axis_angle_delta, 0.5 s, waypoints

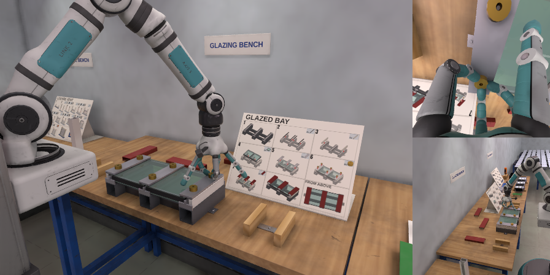R 496 -251 94, 0 0 -100, 70 72 0, 20, tips 0 -17 133, 103 -33 138, 11 14 133, -10 15 132, -104 -34 137. Base. Camera -270 -730 512, 80 52 -30, 54 -84 -2

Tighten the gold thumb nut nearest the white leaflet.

position: 0.0 0.0 0.0; rotation: 0.00 0.01 -1.00 15.6; gripper: 0.5; thumb: 0.0 1.9 -1.8; index: -0.3 0.1 0.2; middle: -1.2 -1.6 -1.5; ring: 1.0 -1.5 -1.5; little: 1.2 0.4 0.7
base: 0.0 0.0 0.0
